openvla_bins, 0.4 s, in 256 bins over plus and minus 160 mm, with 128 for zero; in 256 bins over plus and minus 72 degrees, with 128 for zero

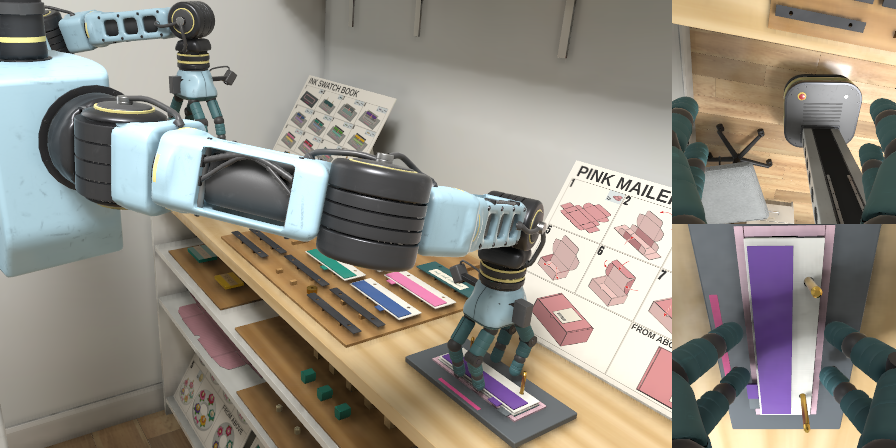R 213 201 885, -4 93 36, 85 -16 51, 54, tips 19 -35 131, 19 35 130, -19 35 131, -19 -34 131. L -272 -166 1231, -4 93 36, 66 29 -69, 112, tips 19 66 131, 19 -66 131, -19 -66 131, -19 66 131. Base. Camera 538, 4 -93 -36

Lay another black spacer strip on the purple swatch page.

111 73 124 128 128 128 125 128 128 128 128 127 129 128 128 128 128 128 128 128 128 128 128 128 128 255 128 128 128 128 128 128 128 128 128 128 128 128 128 128 128
